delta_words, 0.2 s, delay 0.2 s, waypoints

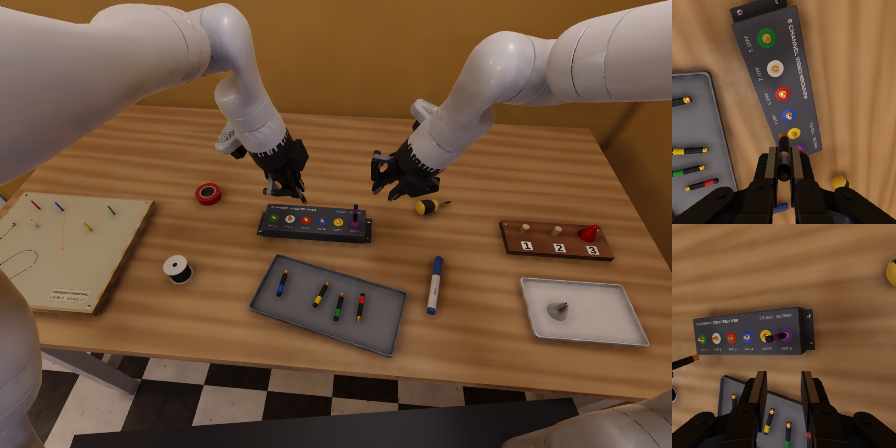R 99 481 456, -33 90 28, 91 38 -16, 27. L -81 495 476, 24 96 14, 33 -22 92, 9. Camera 670, 0 79 61, 100 0 0

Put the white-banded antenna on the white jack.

R right 28 up 2 away 2 tipaway 12 ccw 18 tipright 12 L left 14 down 5 away 16 tipnear 8 ccw 21 tipleft 3 close 3
